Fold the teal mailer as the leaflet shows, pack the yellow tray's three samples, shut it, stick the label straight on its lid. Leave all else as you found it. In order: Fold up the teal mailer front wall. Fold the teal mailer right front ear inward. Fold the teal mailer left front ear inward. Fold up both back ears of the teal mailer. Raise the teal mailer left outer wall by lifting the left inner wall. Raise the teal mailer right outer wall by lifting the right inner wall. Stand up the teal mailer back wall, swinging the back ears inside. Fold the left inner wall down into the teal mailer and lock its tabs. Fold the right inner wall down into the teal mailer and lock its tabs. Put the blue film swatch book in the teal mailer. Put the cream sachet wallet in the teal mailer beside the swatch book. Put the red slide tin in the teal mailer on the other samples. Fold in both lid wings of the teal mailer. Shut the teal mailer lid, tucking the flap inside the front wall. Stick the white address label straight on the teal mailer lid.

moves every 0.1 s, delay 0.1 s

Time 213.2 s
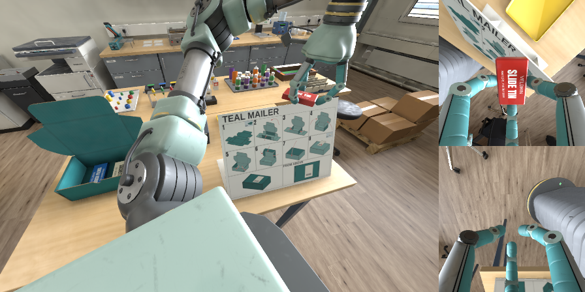C546 R612588225501600500404501527026t500479647i518510647m482511646e611527153 L558549340500600500509500600051t500533646i530484646m471483646e493515357 E560546

B442484569
B436482576
B435481579
B436481577
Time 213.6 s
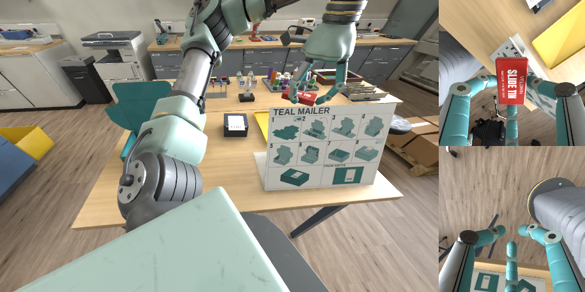C546 R613587226502600500404502527026t500479647i518510647m482511646e614527154 L559549340501600500509500600051t500533646i530484646m471483646e496515358 E560546

B442483571
B449485562
B459489550
B471493535
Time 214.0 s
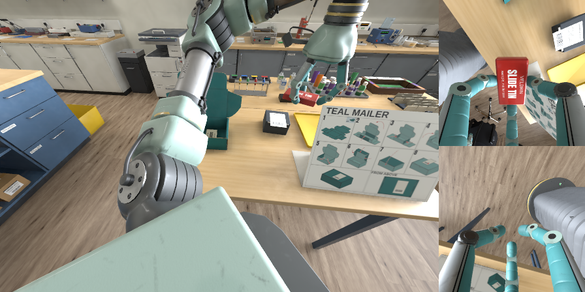C546 R614587226502600500404502527026t500479647i518510647m482511646e615527156 L560549341501600500509500600051t500533646i530484646m471483646e497515359 E560546

B485497519
B496500509
B502503511
B503506521
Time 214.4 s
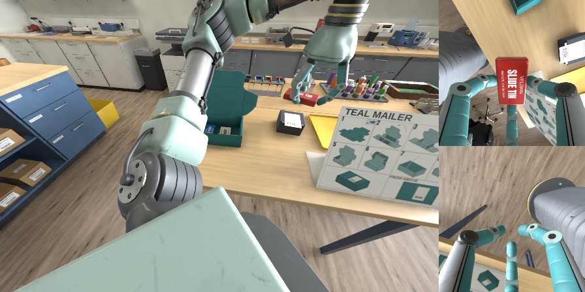C546 R614588226502600500404501527026t500479647i518510647m482511646e614527156 L560549341500600500509500600051t500533646i530484646m471483646e496515359 E560546

B503508534
B503511545
Li492507497m506504498 B504514555
B504517563
